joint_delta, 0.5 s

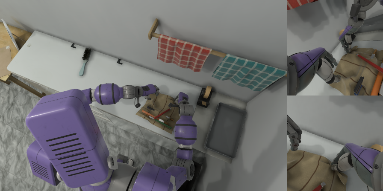R joints 40 21 -21 87 31 -61 25, 552 -142 830, -3 32 -95, 100 -1 -4, 0, tips 14 41 125, 20 52 126, 4 50 125, -12 47 122. L joints 72 33 -77 98 39 -45 37, 512 -1 880, 5 -15 -99, -80 58 -13, 34, tips 15 -22 124, 21 -71 125, 4 -71 126, -12 -72 122. Torso joints 484. Base. Camera 144 -190 1965, 30 21 -93, 39 -92 -8

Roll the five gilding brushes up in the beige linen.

R508501511481545495486501t503520492i499487495m500496498r500500500 L563529426512708596253500t500501500i500500501 B500500500
